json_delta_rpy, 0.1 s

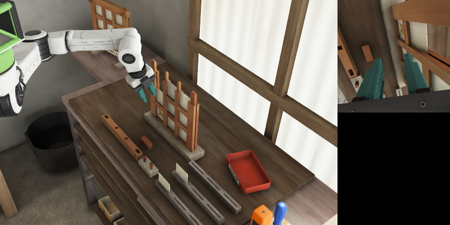R 837 -133 1068, 26 -12 -96, 88 -38 29, 34. Base. Camera -144 -819 1980, 66 40 -64, 51 -86 0

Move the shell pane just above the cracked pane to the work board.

{"arm": {"position": {"x": 7.2, "y": 1.8, "z": 14.9}, "rotation": {"roll": -0.8, "pitch": -1.9, "yaw": 0.0}}}
